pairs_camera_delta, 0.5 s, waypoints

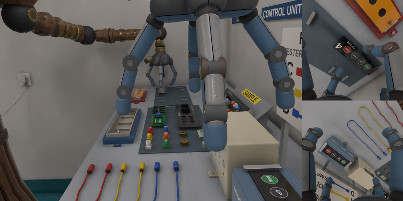R 70 0 335, 7 96 28, 8 -28 96, 195, tips 0 -110 179, 109 0 179, 0 109 179, -109 0 179. L 66 -104 1425, 7 96 28, -99 4 10, 80, tips 0 50 179, 146 0 157, 0 -49 179, -146 0 157. Base. Camera 351, -7 -96 -28

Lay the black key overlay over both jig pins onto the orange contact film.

R: position x=+0 y=+0 z=+0 rotation rx=+0.1 ry=+0.0 rz=+0.0 thumb thumb_x=+0 thumb_y=+0 thumb_z=+0 middle middle_x=+0 middle_y=+0 middle_z=+0 | L: position x=+2 y=+17 z=+6 rotation rx=-0.1 ry=-0.1 rz=+0.0 grip=-24 thumb thumb_x=+0 thumb_y=-13 thumb_z=+0 index index_x=+0 index_y=+0 index_z=+0 middle middle_x=+0 middle_y=+14 middle_z=+0 ring ring_x=+0 ring_y=+0 ring_z=+0 | base forward=+0 left=+0 turn_left=+0.0
